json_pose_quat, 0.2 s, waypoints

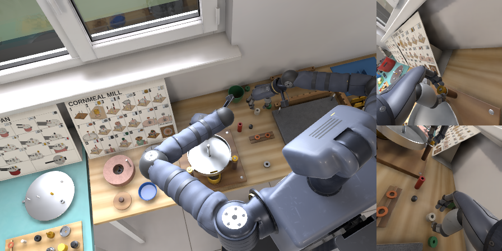R 530 -199 59, 0 0 -100, 58 82 0, 35, tips 15 22 124, 24 72 125, 6 72 125, -10 40 66, -21 39 60. L 528 91 124, 0 0 -100, -82 -58 0, 17, tips 15 -30 124, 24 -62 125, 7 -63 124, -10 -42 57, -22 -42 52. Base. Camera -47 341 1307, 46 -15 -88, -47 -88 -9
{"right": {"position": [0.530, -0.199, 0.059], "rotation": [0.001, 0.303, 0.953, -0.001], "gripper": 0.035, "thumb": [0.015, 0.022, 0.124], "index": [0.024, 0.072, 0.125], "middle": [0.006, 0.072, 0.125], "ring": [-0.010, 0.040, 0.066], "little": [-0.021, 0.039, 0.060]}, "left": {"position": [0.528, 0.091, 0.124], "rotation": [0.001, 0.888, -0.461, 0.000], "gripper": 0.017, "thumb": [0.015, -0.030, 0.124], "index": [0.024, -0.062, 0.125], "middle": [0.007, -0.063, 0.124], "ring": [-0.010, -0.042, 0.057], "little": [-0.022, -0.042, 0.052]}, "base": [0.000, 0.000, 0.000]}

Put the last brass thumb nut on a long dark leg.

{"right": {"position": [0.530, -0.198, 0.059], "gripper": 0.036, "ring": [-0.010, 0.041, 0.066]}, "left": {"gripper": 0.002, "thumb": [0.017, -0.048, 0.119], "index": [0.022, -0.054, 0.122], "middle": [0.006, -0.056, 0.123], "ring": [-0.011, -0.043, 0.056], "little": [-0.022, -0.042, 0.051]}, "base": [0.000, 0.000, 0.001]}
